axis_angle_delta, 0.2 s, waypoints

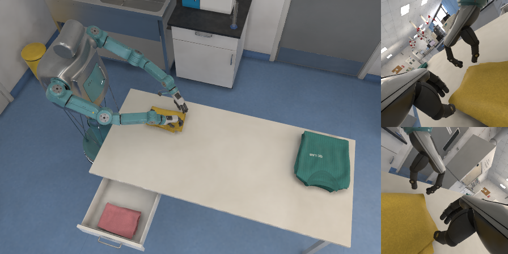R 694 -49 877, 20 11 -97, 84 49 23, 29, tips 15 25 124, 21 69 125, 4 68 125. L 693 75 878, 20 -11 -97, -84 49 -23, 29, tips 15 -25 124, 21 -69 125, 4 -69 126. Base. Camera 1161 -1072 2678, -18 49 -85, 96 29 -3

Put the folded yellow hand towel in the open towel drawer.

right position: -1.2 -0.4 3.1; rotation: -0.10 0.99 0.04 0.5; gripper: 5.5; thumb: 0.0 -1.4 0.0; index: 0.0 1.3 0.0; middle: 0.0 1.4 0.0
left position: -1.2 1.9 3.1; gripper: 2.9; thumb: 0.0 0.0 0.0; index: 0.0 -0.1 0.0; middle: 0.0 -0.1 -0.1
base: -0.1 0.0 0.0
